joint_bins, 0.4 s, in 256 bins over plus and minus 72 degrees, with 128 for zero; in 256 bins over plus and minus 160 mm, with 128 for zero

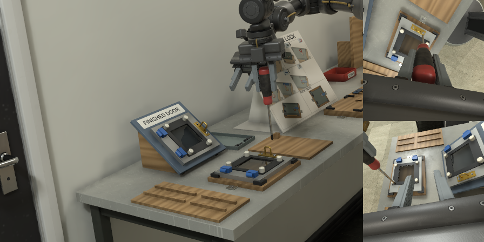R joints 102 58 -108 122 -22 4 -92, 523 -161 194, 33 77 -54, 92 -39 0, 38. L joints 131 -6 -118 99 -47 37 -86, 446 -38 215, -5 -5 -100, -97 26 3, 30. Torso joints 736. Base. Camera 395 1465 560, 18 -95 -27, -98 -16 -11

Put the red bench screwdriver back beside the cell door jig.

127 126 129 129 128 126 129 89 112 146 135 115 124 130 174 0 128 128 128 128
